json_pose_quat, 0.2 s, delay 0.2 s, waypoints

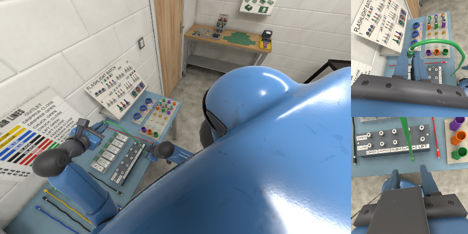R 347 -93 1028, 52 24 -82, 42 -91 0, 45. L 499 -15 1272, 54 -64 -54, -83 -30 -47, 12. Base. Head -46 56. Camera 79 -51 1732, 39 -40 -83, -72 -69 0
{"right": {"position": [0.347, -0.093, 1.028], "rotation": [0.064, -0.931, -0.205, -0.294], "gripper": 0.045}, "left": {"position": [0.499, -0.015, 1.272], "rotation": [0.065, 0.653, -0.586, 0.475], "gripper": 0.012}, "base": [0.000, 0.000, 0.000], "head": [-0.804, 0.977]}

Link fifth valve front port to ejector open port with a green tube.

{"right": {"position": [0.384, -0.088, 0.978], "rotation": [0.067, -0.932, -0.204, -0.292]}, "left": {"gripper": 0.000}, "base": [0.000, 0.001, 0.000]}
